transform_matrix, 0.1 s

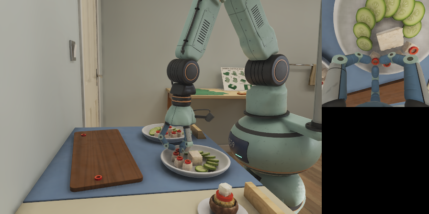R 346 131 32, 0 0 -100, 72 70 0, 22, tips 0 -19 132, 16 9 132, -16 9 132. Base. Camera 525 780 309, -17 -96 -20, -98 17 3
matrix: -0.697 0.717 0.004 0.346 0.717 0.697 0.000 0.131 -0.002 0.003 -1.000 0.032; gripper: 0.022; thumb: 0.000 -0.019 0.132; index: 0.016 0.009 0.132; middle: -0.016 0.009 0.132
base: 0.000 0.000 0.000

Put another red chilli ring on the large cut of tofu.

matrix: -0.700 0.714 0.004 0.351 0.714 0.700 0.000 0.133 -0.002 0.003 -1.000 0.042; gripper: 0.023; index: 0.017 0.010 0.133
